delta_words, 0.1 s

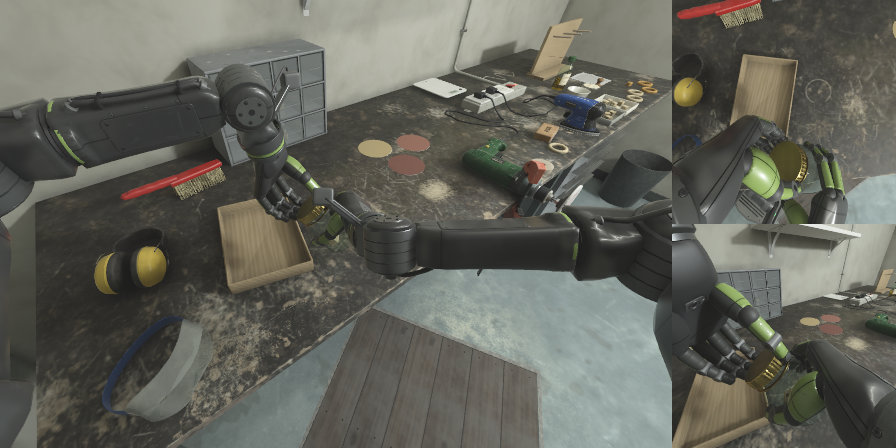R -23 404 408, -58 76 31, 30 -16 94, 65, tips 15 6 124, 21 86 125, 4 87 125, -13 88 122, -27 89 108. L -48 355 417, 66 75 -11, 63 -63 -46, 59, tips 14 -8 124, 21 -81 125, 4 -83 126, -12 -78 122, -27 -80 109. Camera 561, 0 70 71, 100 0 0

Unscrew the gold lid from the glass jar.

R right 3 up 2 away 1 tipaway 2 cw 3 close 15t501529497i499486499m500495499r500497500l500496501 L left 3 down 2 near 1 tipnear 15 ccw 16 tipleft 3 close 16t499466494i499514498m501511498r500505499l500500500
